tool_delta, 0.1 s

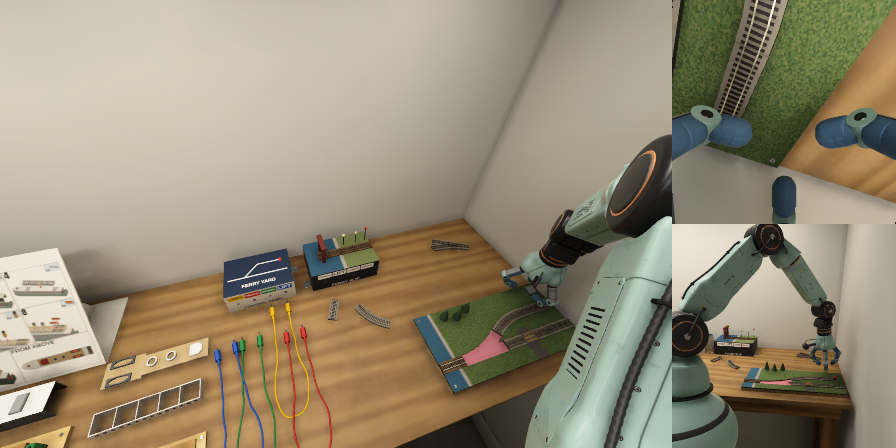R 535 626 411, 11 99 9, -23 -7 97, 47, tips 0 -32 133, 27 16 132, -27 16 132. Base. Camera 682, 0 68 73, 100 0 0

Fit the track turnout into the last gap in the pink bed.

R505526492488487505501t500499500i500500500m500500500 B500500500
